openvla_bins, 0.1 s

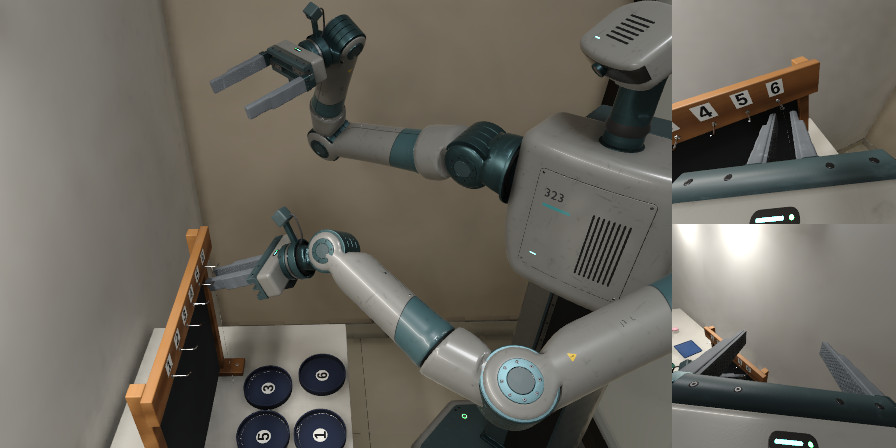R -186 -233 908, -78 53 -32, -60 -49 63, 128. L -225 104 944, -86 22 46, 28 -54 79, 22. Camera 954, 0 -82 -57

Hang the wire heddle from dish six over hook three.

128 128 128 128 128 128 255 127 128 128 128 128 128 45
